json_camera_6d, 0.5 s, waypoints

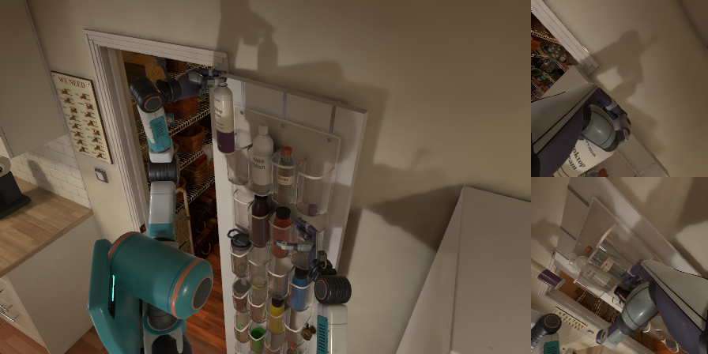R 73 162 1053, -82 -33 47, 57 -44 69, 93, tips 15 -10 122, 21 103 119, 4 105 123, -12 106 119, -28 102 98. L -127 -291 1033, 100 -1 4, 4 56 -83, 15, tips 14 -30 122, 23 -60 122, 6 -60 123, -8 -29 64, -17 -31 57. Camera 2395, 2 -83 -55
{"right": {"position": [0.073, 0.162, 1.053], "rotation": [0.022, -0.833, -0.553, 0.572, -0.443, 0.690], "gripper": 0.093, "thumb": [0.015, -0.010, 0.122], "index": [0.021, 0.103, 0.119], "middle": [0.004, 0.105, 0.123], "ring": [-0.012, 0.106, 0.119], "little": [-0.028, 0.102, 0.098]}, "left": {"position": [-0.127, -0.291, 1.033], "rotation": [0.016, -0.831, -0.556, 0.037, 0.556, -0.830], "gripper": 0.015, "thumb": [0.014, -0.030, 0.122], "index": [0.023, -0.060, 0.122], "middle": [0.006, -0.060, 0.123], "ring": [-0.008, -0.029, 0.064], "little": [-0.017, -0.031, 0.057]}}

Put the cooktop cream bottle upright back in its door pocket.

{"right": {"position": [0.072, 0.162, 1.053], "rotation": [0.021, -0.833, -0.554, 0.571, -0.445, 0.690], "gripper": 0.093, "thumb": [0.015, -0.010, 0.122], "index": [0.021, 0.104, 0.119], "middle": [0.004, 0.105, 0.123], "ring": [-0.012, 0.105, 0.119], "little": [-0.028, 0.102, 0.099]}, "left": {"position": [-0.099, -0.357, 1.126], "rotation": [0.015, -0.826, -0.564, 0.418, 0.517, -0.747], "gripper": 0.000, "thumb": [0.017, -0.051, 0.113], "index": [0.022, -0.052, 0.120], "middle": [0.005, -0.051, 0.118], "ring": [-0.008, -0.029, 0.063], "little": [-0.016, -0.031, 0.058]}}
